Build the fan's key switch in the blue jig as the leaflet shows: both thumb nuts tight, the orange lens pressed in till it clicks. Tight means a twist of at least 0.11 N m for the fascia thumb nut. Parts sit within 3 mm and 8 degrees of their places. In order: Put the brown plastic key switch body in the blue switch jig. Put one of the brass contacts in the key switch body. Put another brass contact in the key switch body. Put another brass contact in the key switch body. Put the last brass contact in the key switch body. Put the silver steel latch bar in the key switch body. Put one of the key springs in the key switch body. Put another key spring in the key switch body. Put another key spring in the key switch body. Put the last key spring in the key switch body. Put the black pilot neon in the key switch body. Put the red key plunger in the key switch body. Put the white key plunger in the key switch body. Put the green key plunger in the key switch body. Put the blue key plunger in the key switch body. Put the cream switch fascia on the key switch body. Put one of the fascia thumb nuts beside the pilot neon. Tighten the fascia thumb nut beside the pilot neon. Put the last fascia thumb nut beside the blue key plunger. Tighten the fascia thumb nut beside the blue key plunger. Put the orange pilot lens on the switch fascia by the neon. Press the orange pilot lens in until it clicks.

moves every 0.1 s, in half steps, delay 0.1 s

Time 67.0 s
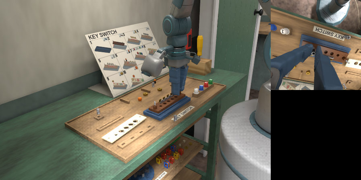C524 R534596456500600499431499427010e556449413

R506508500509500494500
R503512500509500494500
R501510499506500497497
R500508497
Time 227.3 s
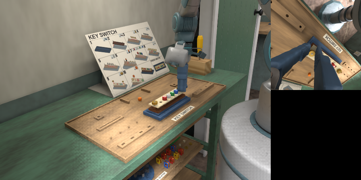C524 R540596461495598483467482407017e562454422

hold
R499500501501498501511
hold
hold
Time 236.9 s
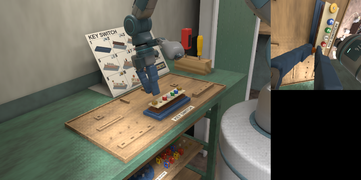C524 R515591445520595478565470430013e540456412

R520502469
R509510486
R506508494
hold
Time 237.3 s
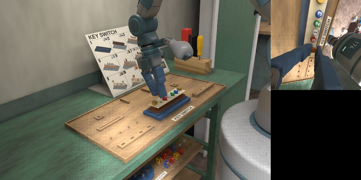C524 R519591438522595477565469431013e542453409

hold
hold
hold
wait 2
R500506500
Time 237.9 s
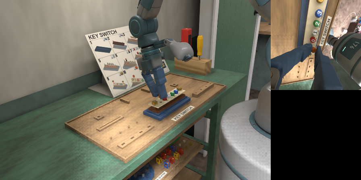C524 R520591438522595477565469431013e542453409

R501514501501498501500
R501518501
R501516499
R501512499
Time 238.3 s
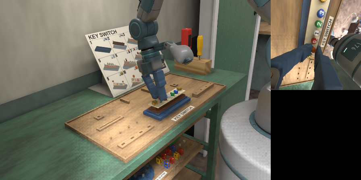C524 R519594438521595478566469431013e541454411

R501506499
R503502500
R501502499
R501502499
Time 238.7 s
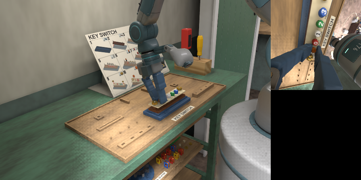C524 R519596438521595478566469431013e540456412

hold
hold
R501500499500500500510
R501500499500500500508
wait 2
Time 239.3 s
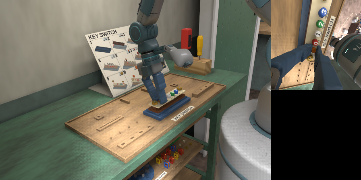C524 R519596438522595478566469431013e540456412

hold
hold
R500496500
R501484499
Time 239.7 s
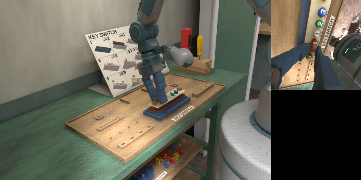C524 R520596438522595478566469431019e540456412

R501470499501512501500
R501460499507534504500
R500466503514556509500
R497486506518574510500
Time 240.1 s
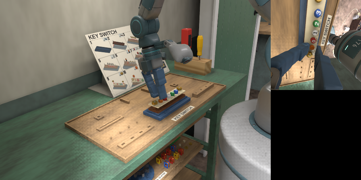C524 R519591438518596478558472424021e543452409

R497500508520584509500
R497506508523588506500
R497504508523582503500
R498502507520572500500
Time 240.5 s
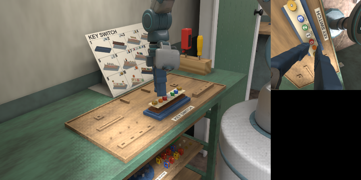C524 R518590440501599487505487401021e549447405

R500502506514554497500
R503500503509536497500
R501498501506520500500
R500498500503508500500
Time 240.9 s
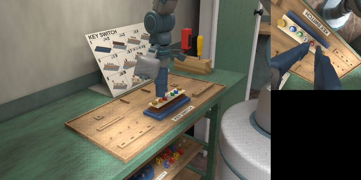C524 R518591442500600499464499407021e550446403

R501498499
hold
hold
hold
hold
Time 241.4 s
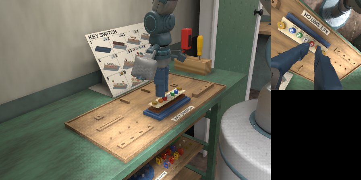C524 R518591442500600500461500408021e550446402

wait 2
R503506497
R503512497
R503514497
R503510497
R503510497
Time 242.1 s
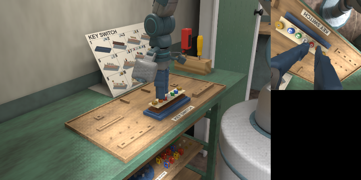C524 R518593441500600500461500408021e548447404

R501512499
R501516499
R501516499
R501518499
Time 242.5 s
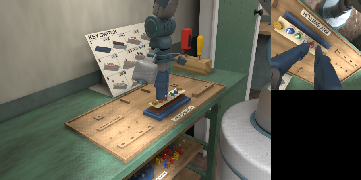C524 R518594441500600500461500408021e548447404

hold
hold
R501506499500500500539
R501494499
R503478500
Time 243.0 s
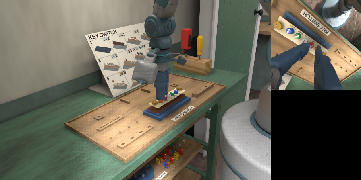C524 R518594441500600499461499408021e548447404

R504458501
R507444510
R507440521
R508446526
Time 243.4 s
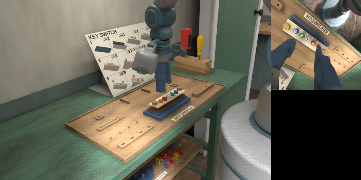C524 R519585443500600500461500408060e552444400

R509456524
R508470517
R504482510
R501492504
